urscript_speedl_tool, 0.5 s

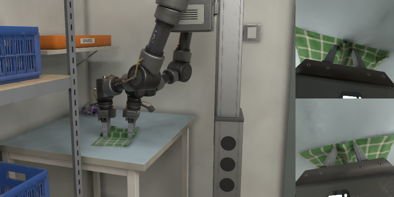R -81 441 1511, -12 99 1, -13 0 -99, 52. L -194 442 1526, 1 100 0, 13 0 99, 47. Base. Camera 1236, 0 18 98, 100 1 0

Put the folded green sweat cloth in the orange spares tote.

speedl(in_tool([0.001, 0.002, 0.000, 0.00, 0.00, 0.00]), a=5) # right
rq_move(151) # right
speedl(in_tool([0.000, -0.001, 0.000, 0.00, 0.00, 0.00]), a=5) # left
rq_move(159) # left
set_base([0.000, 0.000, 0.000])
